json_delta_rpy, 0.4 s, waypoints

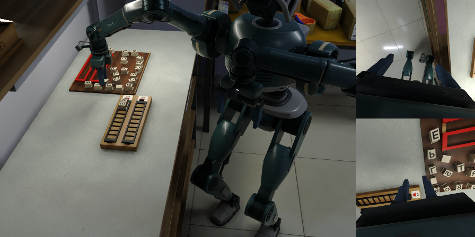R 347 -531 918, 1 -1 -100, -83 -56 0, 35. L 398 121 1069, 0 0 -100, 0 -100 0, 110. Base. Camera 1226 565 1790, -61 -49 -62, -62 78 -1

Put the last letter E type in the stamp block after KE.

{"right": {"position": {"x": -4.9, "y": -60.9, "z": 0.3}, "rotation": {"roll": 0.4, "pitch": -0.1, "yaw": -44.3}}, "left": {"position": {"x": 0.0, "y": 0.0, "z": -0.1}}, "base": {"forward": 0.1, "left": -0.2, "turn_left": 0.0}}
